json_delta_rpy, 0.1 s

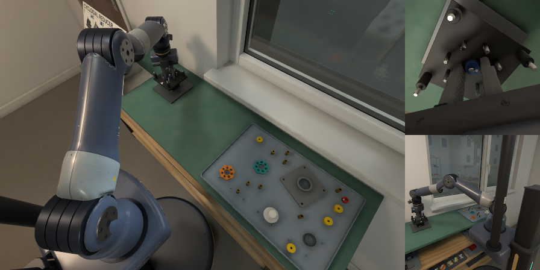R 576 400 87, 0 0 -100, 74 -67 0, 25. Base. Camera 219 -229 691, 32 40 -86, 70 -71 -7

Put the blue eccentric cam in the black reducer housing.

{"arm": {"grip": 0.31}}
